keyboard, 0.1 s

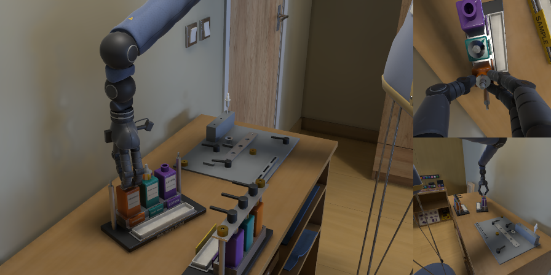R -213 683 1168, 0 100 1, 50 1 -87, 19, tips 0 -23 177, 15 19 178, -15 19 178. Base. Camera 841, 0 43 90, 100 -1 0

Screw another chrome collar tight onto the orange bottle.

> a1 w1 q2 x15
